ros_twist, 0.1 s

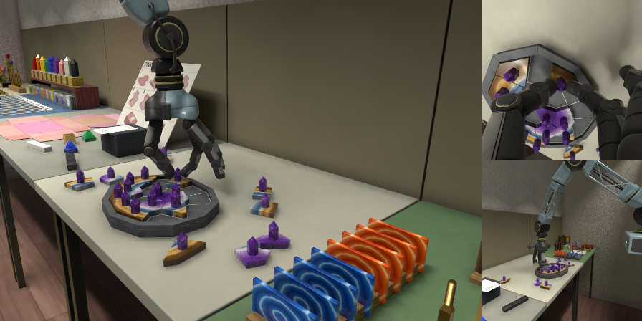R 721 42 910, 4 -3 -100, 74 -67 5, 12, tips 0 -19 175, 30 94 176, 0 16 178, -30 96 176. Base. Camera 279 -646 1171, 65 70 -29, 74 -68 1

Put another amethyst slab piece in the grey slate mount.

twist: {linear: {x: -0.001, y: -0.004, z: 0.005}, angular: {x: 0.00, y: 0.00, z: 0.00}}
gripper: {position: 0.017}
thumb: {thumb_x: 0.000, thumb_y: -0.022, thumb_z: 0.000}
index: {index_x: 0.000, index_y: 0.021, index_z: -0.014}
middle: {middle_x: 0.000, middle_y: 0.024, middle_z: 0.000}
ring: {ring_x: 0.000, ring_y: 0.022, ring_z: -0.011}
cmd_vel: {linear: {x: 0.000, y: 0.000}, angular: {z: 0.00}}
